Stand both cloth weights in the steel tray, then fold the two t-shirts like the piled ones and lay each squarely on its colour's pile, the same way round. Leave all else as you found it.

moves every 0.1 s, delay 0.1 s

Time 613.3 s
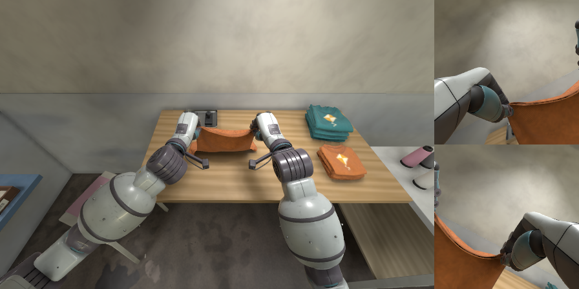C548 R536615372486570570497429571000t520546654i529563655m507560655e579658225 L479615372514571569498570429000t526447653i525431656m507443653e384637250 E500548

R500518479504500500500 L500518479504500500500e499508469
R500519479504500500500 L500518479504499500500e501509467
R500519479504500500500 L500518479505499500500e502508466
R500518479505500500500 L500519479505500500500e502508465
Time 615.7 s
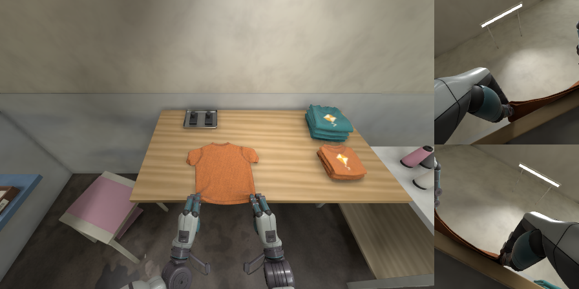C548 R536663319486521597497402521000t520546654i529563655m507560654e555644155 L479663319514522596498597478000t526447653i524431656m507444652e386642193 E500548

R500513493503500500500e508501502 L501509493504500500500
Re505500502
hold
R500500500 L500500500
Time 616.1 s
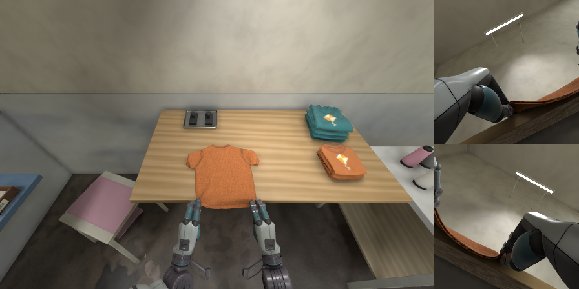C548 R536667317486517598497401517000t520546654i529563655m507560654e557645156 L479666316514517598498598483000t526447653i524431656m507444652e387642194 E500548

hold
L500500500
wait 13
L499500500i504524491m500504498
L498500500t497484493i505516494m500496500
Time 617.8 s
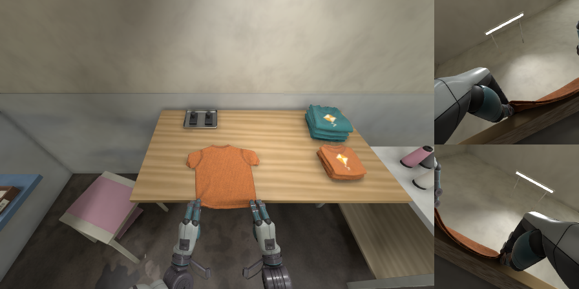C548 R536667317486517598497402517000t520546654i529563655m507560654e557645156 L479666316514518597498598482000t527446653i524431656m507444652e387642194 E500548

L498500500t496507498i505497498m499485502
L498500500t495517500i503485500m499471504
L499500499t494523500i501483500m500476502
L499501496t497521501i501485500
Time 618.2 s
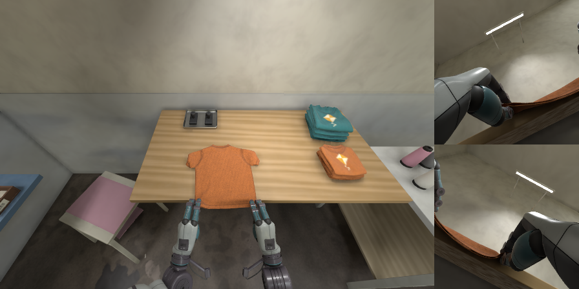C548 R536667317486517598497402517000t520546654i529563655m507560654e557645156 L479666316514518597498598482004t524452652i529427655m506430654e386642194 E500548

L500502489t499510500i501495499m500494500
L500503482
L501503472499500501500i500501500
L501501468497501501500
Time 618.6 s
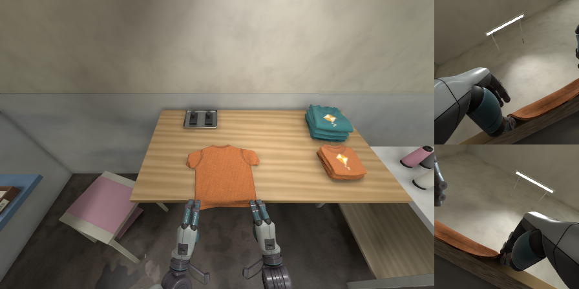C548 R536667317486518598497402517000t520546654i529563655m507560654e557645156 L478667310514518597498598482037t521471653i530413655m506414655e384640190 E500548

L502491480492502502500
L503479495487504503500
R500500500 L505469502484505503500
L506464504484506503500
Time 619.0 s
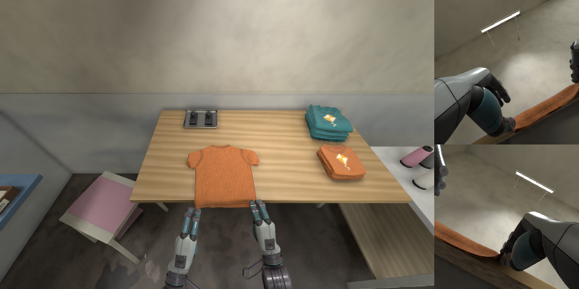C548 R536667317486517598497402517000t520546654i529563655m507560654e557645156 L480662303517532593494595468037t521471653i530414655m506414655e378633183 E500548

L508464504484506503500
L509468505485506503500
L510474508487509504500
L511479511489512506500
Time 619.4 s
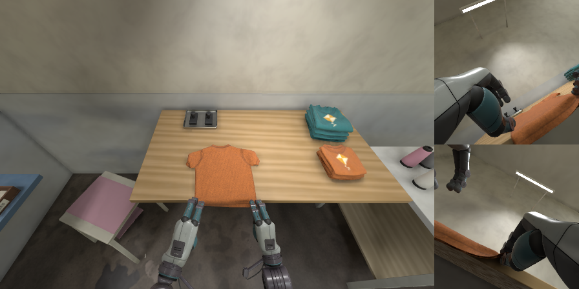C548 R536667317486517598497402517000t520546654i529563655m507560654e557645156 L484649305522554581485584448037t521471653i530414655m506414655e375630180 E500548

L512482516491512506500
L513484520491512505500e478497554
L514486524491512505500e480497562
L515487526491511505500e485496565
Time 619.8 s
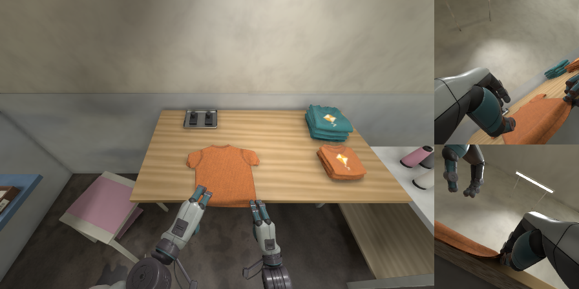C548 R536667317487518598497402517000t520546654i529563655m507560654e557645155 L490642311530567568468574440037t521471653i530414655m506414655e367629200 E500548

L516488527491511505500e490494566
L516490528491511505500e493493566
R500501500500499500500 L516491529491511505500e498492565
L517492531490511506500e503492564
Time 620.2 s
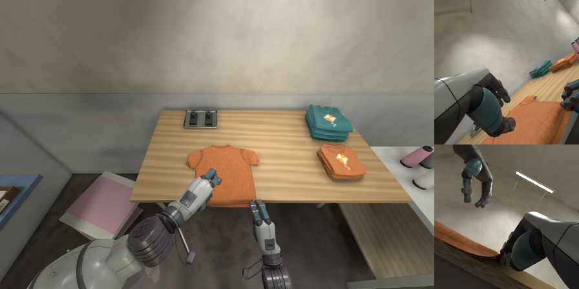C548 R536667317487517598497402517000t520546654i529563655m507560654e556645155 L496638321533577555455564438037t521471653i530414655m506414655e364627221 E500548

L519492532490512506500e508491564
L521494533490512506500e512491562
L521495533490512506500e518492559
L522496532491513506500e521491556
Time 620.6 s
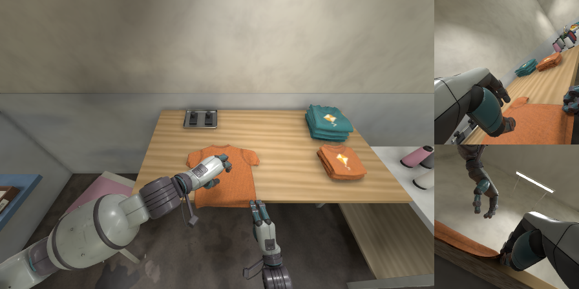C548 R536667317486517597497402517000t520546654i529563655m507560654e557645156 L505635336533587536437549439037t521471653i530414655m506414655e370623255 E500548

L523498530492514507500e520485557
L525500530494515507500
L527502530496515508500
L528504530497515508500
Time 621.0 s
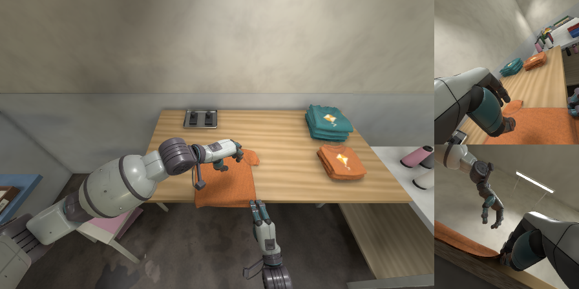C548 R536667317486517597497402517000t520546654i529563655m507560654e557645156 L515636349529594520421535450037t521471653i530414655m506414655e379615280 E500548

L529505530497515508500
L530506530496515508500
L530507530496514508500
L529509529497514508500
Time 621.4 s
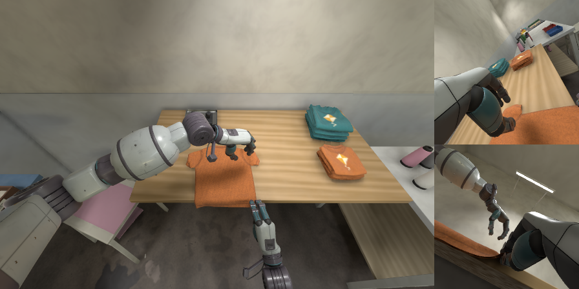C548 R536667317486517597497402517000t520546654i529563655m507560654e557645156 L527638361520598510408522469037t521471653i530414655m506414655e395606301 E500548

L528510528497515508500
L526511526497515508500
L525513524498514508500
L521517520499512507500
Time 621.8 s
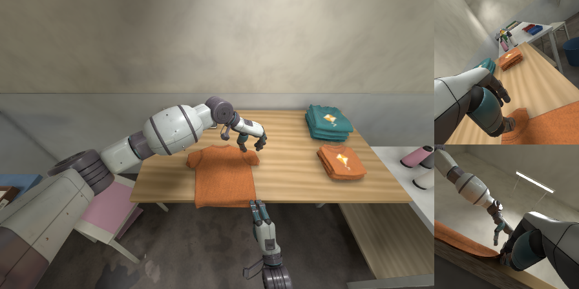C548 R536667317486517597497402517000t520546654i529563655m507560654e557645155 L538643373509600501401509489037t521471653i530414655m506414655e415600314 E500548

L516520516499509506500
L510521511500506504500
L507517507501504503500
L503510503
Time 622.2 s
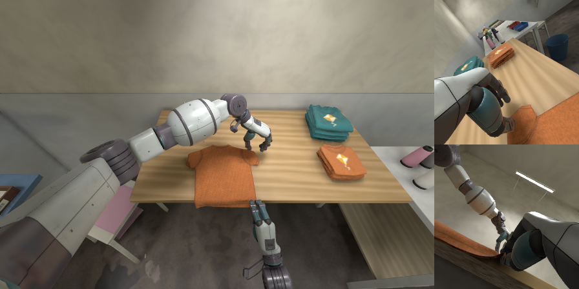C548 R536667317486518597497402517000t520546654i529563655m507560654e557645155 L544651379502600499400502502037t521471653i530414655m506414655e428599318 E500548

L501503501
hold
L500500500500500500500
hold
L501502500
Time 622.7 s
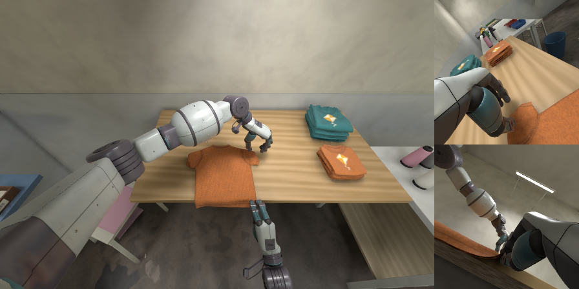C548 R536667317486517597497402517000t520546654i529563655m507560654e557645156 L544653380500600500400500503037t521471653i530414655m506414655e429599318 E500548

L501504499
L501506499
L501506499
L502506499
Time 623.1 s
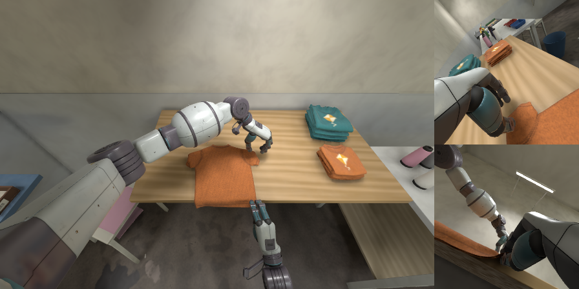C548 R536667317486517597497402517000t520546654i529563655m507560654e557645156 L545655380500600500400500503037t521471653i530414655m506414655e429600318 E500548

L502505500
L501505500
L501506499
L501506499
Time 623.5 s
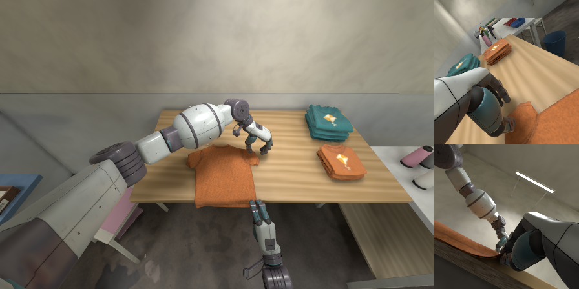C548 R536667317486517597497402517000t520546654i529563655m507560654e557645156 L545657380500600500400500503037t521471653i530414655m506414655e430601317 E500548

L500506500
L500506500
L500506500
L500505500
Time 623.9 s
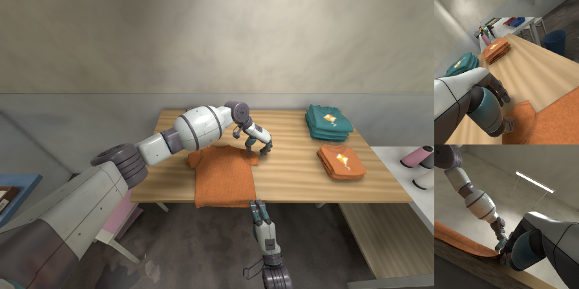C548 R536667317486517597497402517000t520546654i529563655m507560654e557645156 L546660379500600499400500503037t521471653i530414655m506414655e431602316 E500548

L500505500
L500506500
L500506500e500499501
L501505500
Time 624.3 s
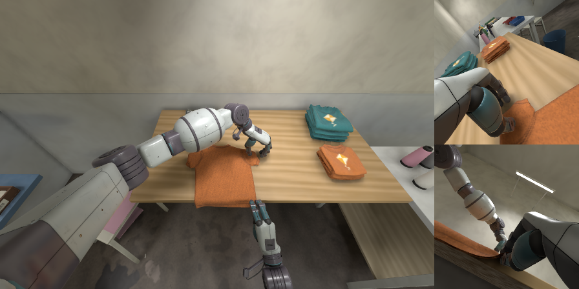C548 R536667317486517597497402517000t520546654i529563655m507560654e557645156 L546662379500600499400500503037t521471653i530414655m506414655e431603316 E500548

L500505500
L500506499
L500506500
L500500500
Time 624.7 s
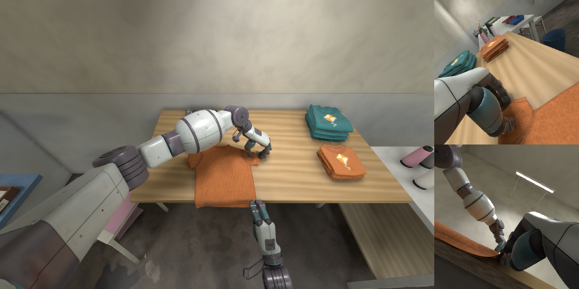C548 R536667317486517597497402517000t520546654i529563655m507560654e557645156 L546664380500600500400500503037t521471653i530414655m506414655e432603316 E500548

hold
hold
Lt501499501
hold
